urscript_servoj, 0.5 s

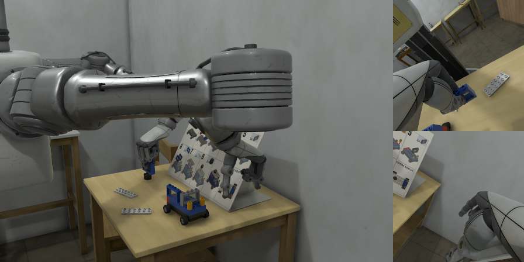R joints 66 85 -69 128 -125 63 -101, 522 -287 195, 2 9 -100, 99 -14 0, 56, tips 11 2 134, 16 100 136, 7 47 80, -11 43 71. L joints 80 48 -85 101 123 -90 -114, 509 166 123, -3 -1 -100, 100 3 -3, 0, tips 18 -45 133, 18 -57 135, 7 -48 68, -11 -46 61. Torso joints 710. Base. Camera -83 -928 566, 57 78 -25, 81 -59 0
servoj([1.1484, 1.4907, -1.2072, 2.2265, -2.1766, 1.0912, -1.7664]) # right
rq_move(119) # right
set_thumb([0.011, 0.002, 0.134]) # right
set_index([0.016, 0.100, 0.136]) # right
set_middle([0.007, 0.047, 0.080]) # right
set_ring([-0.011, 0.043, 0.071]) # right
servoj([1.3885, 0.8399, -1.4818, 1.7690, 2.1533, -1.5659, -1.9915]) # left
rq_move(255) # left
set_thumb([0.018, -0.045, 0.133]) # left
set_index([0.018, -0.057, 0.135]) # left
set_middle([0.007, -0.048, 0.068]) # left
set_ring([-0.011, -0.046, 0.061]) # left
set_torso([0.710])
set_base([0.000, 0.000, 0.0000])

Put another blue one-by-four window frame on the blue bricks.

servoj([1.1484, 1.4920, -1.2069, 2.2274, -2.1758, 1.0900, -1.7663]) # right
set_ring([-0.011, 0.044, 0.071]) # right
servoj([1.4541, 0.5060, -1.4370, 1.3923, 2.1914, -1.6452, -1.9939]) # left
set_thumb([0.023, -0.085, 0.109]) # left
set_index([0.027, -0.019, 0.110]) # left
set_middle([0.007, -0.049, 0.068]) # left
set_base([0.000, 0.000, -0.0004])
